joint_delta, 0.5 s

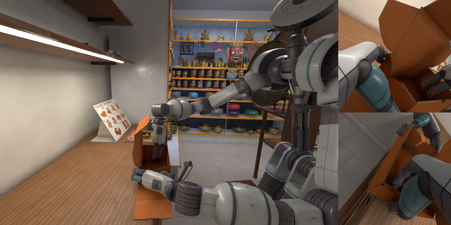R joints 59 31 -59 91 68 -72 -50, 675 -56 882, 17 -20 -96, -4 98 -21, 22, tips 21 36 152, 30 77 152, 5 79 152. L joints 16 20 -3 92 84 -48 6, 666 144 890, 7 -93 -37, -100 -4 -8, 119, tips 19 23 146, 30 -147 142, 7 -140 149. Torso joints 554. Base. Camera 601 792 1316, 1 -98 -22, -100 -2 3

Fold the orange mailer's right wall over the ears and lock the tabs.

R510506493499512496492485t503521495i500491498m500497499 L504502500504498500505500t500498501i500499499m500502501 T498 B500500500
